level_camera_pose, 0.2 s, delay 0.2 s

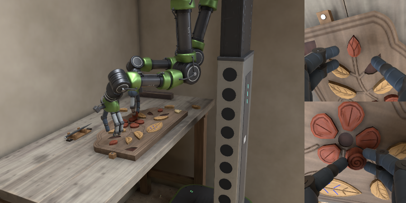R -104 484 1424, 1 100 1, 13 -1 99, 22, tips 0 -19 144, 12 20 146, -12 20 146. L -187 483 1182, 0 100 -1, -69 0 72, 48, tips 0 33 145, 12 -32 146, -12 -32 146. Base. Camera 560, -1 29 96, 100 3 0
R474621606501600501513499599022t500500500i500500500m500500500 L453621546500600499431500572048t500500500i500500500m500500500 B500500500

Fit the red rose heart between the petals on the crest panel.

R468623602500600501516500599007t500505498i500494499m500494498
